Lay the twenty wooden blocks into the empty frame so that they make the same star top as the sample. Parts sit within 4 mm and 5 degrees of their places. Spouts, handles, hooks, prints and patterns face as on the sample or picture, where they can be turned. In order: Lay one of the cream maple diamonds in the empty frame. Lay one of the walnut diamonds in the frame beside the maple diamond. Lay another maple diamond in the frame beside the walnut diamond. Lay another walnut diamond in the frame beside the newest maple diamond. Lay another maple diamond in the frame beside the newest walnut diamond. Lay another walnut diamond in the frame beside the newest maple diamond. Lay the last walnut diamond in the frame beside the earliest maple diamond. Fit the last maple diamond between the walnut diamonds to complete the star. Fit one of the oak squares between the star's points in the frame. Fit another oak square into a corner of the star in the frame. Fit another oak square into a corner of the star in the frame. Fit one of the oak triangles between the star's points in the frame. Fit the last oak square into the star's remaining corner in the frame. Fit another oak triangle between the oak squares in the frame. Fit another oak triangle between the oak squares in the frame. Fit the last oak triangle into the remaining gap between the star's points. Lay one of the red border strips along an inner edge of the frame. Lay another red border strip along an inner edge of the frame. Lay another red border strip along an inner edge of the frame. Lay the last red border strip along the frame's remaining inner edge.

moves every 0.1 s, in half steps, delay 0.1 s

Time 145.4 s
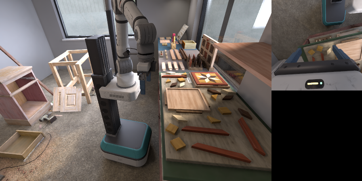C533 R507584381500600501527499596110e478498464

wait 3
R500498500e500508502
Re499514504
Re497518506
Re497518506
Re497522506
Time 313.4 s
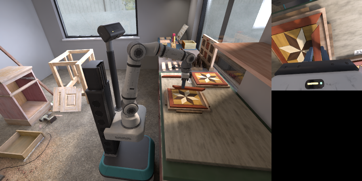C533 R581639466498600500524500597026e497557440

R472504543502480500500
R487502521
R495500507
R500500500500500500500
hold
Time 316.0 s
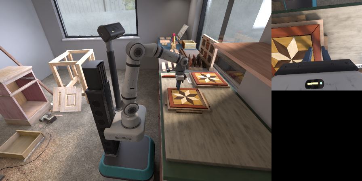C533 R576647473499600499512501599032e495557441

hold
R500488500
R500478502500500500509
R500476518
R499482540
R499482568
R498478589
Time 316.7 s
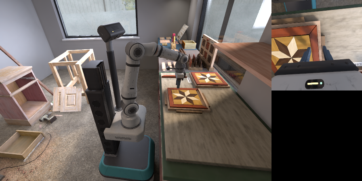C533 R576643476499600499512501599041e495557442

R496480604
R495484612
R495490616
R497496619
R497506617
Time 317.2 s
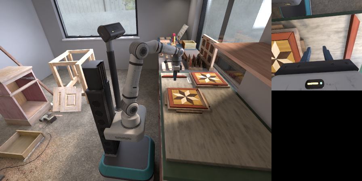C533 R575639502499600499512501599041e501559450

R497514617
R498520611
R497522600
R498520578
R499516554
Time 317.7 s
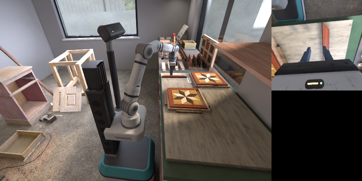C533 R574642530499600499512502599041e510566466

R498508528
R499502510
hold
hold
hold
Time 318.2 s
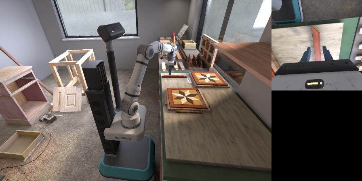C533 R574645537499600499512501599041e512568471

R500512500
R500526500500502502500
R500532500
R500526500
R500516500
R500510500
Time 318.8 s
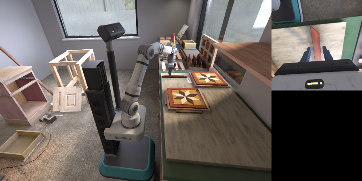C533 R574650537498600499513501599041e513569472

R500506500
hold
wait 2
R500498500
R502496500502500500460
hold
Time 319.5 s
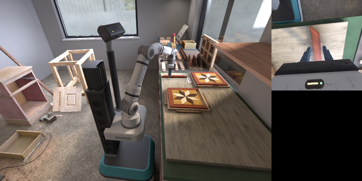C533 R573651537498600499513501599041e513569472

hold
hold
hold
hold
R500496498
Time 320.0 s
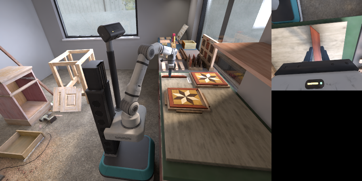C533 R574651537498600500513500599027e514569472

R498480498
R498458498500498498500
R504446486500494498500
R510448469498488500500
R519462446498478500500
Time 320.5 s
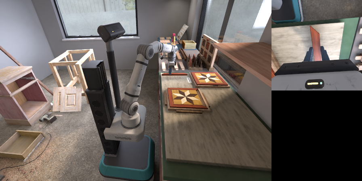C533 R574643536499600500510500599026e512568470

R523476430500470500500
R527486417500466500500
R528486411500464500500
R530488409500462500500
R530488407500460500500
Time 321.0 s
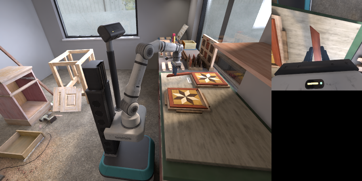C533 R580638517498600500483500598026e510564461

R530490407498460500500
R528490407498460498500
R530492409498462498500
R530496407500462500500
R532498409500462500500
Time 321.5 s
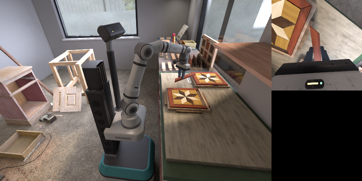C533 R588636494499600500451500587026e508561451

R530498407498460500500
R530500409498460500500
R530502407498460500500
R530504407500462500500
R530506409500462500500
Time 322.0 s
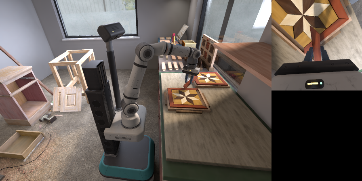C533 R596636470498600499424499565026e509560445

R530508409500462500500
R530510407498460498500
R530512407498460498500
R530512409498462500500
R527512415500464500500
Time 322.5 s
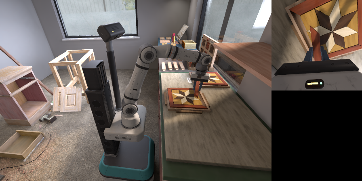C533 R604638447499600499407499536026e513561439

R525512421500466500500
R520508438498472500500
R514506455498480500500
R507504477
hold
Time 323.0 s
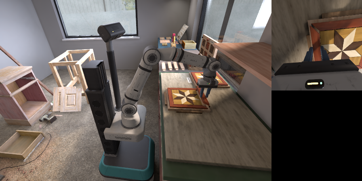C533 R609641431499600499401499513026e519563434

hold
R500498502
hold
hold
R500508500
R500518498
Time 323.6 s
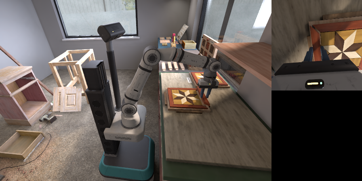C533 R609641431499600499401499513026e519563434

R500520498
R498516500
R492510501
R490508503
R492508501
